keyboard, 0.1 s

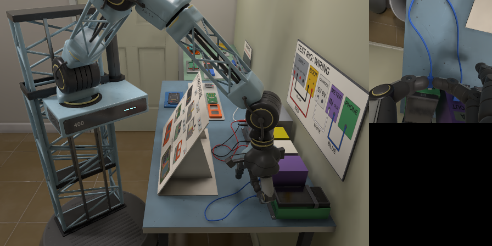R 223 629 698, 8 100 1, -16 0 99, 6, tips 0 -15 158, 30 100 174, 0 14 160, -30 100 174. Base. Camera 683, 0 49 87, 100 -1 0

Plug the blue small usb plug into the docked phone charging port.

> a7 f1 w7 i1 q1 x6
